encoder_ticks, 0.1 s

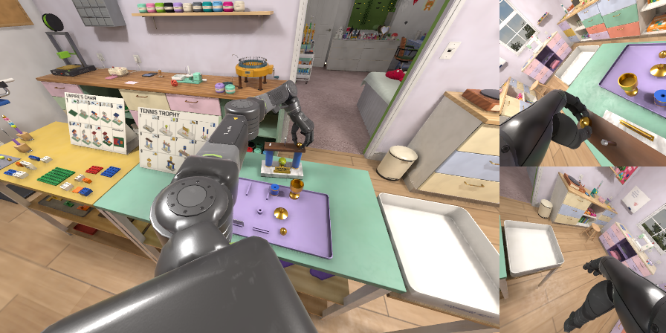R joints 98 50 -62 113 -106 100 -124, 457 -209 381, 0 0 -100, 100 0 0, 96, tips 15 -12 123, 21 106 124, 4 106 125, -13 107 122, -28 104 102. L joints 85 60 -86 31 126 -89 -94, 486 562 164, 0 0 -100, -46 89 0, 16, tips 16 -32 123, 24 -63 125, 6 -63 125, -10 -43 56, -22 -42 51. Torso joints 334. Base. Head 66 42. Camera 34 78 611, 29 67 -68, 91 -41 -1
3158,2620,1338,3332,838,3187,643,96,15,-12,123,21,106,124,4,106,125,-13,107,122,-28,104,102,3014,2728,1074,2397,3485,1038,983,16,16,-32,123,24,-63,125,6,-63,125,-10,-43,56,-22,-42,51,334,0,0,2048,2796,2529

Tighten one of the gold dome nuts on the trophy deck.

3157,2621,1338,3332,838,3186,642,96,15,-12,123,21,106,124,4,106,125,-13,107,122,-28,104,102,3015,2727,1075,2397,3483,1036,984,1,15,-49,117,23,-54,122,6,-53,121,-10,-43,56,-22,-42,51,334,0,0,2048,2795,2529
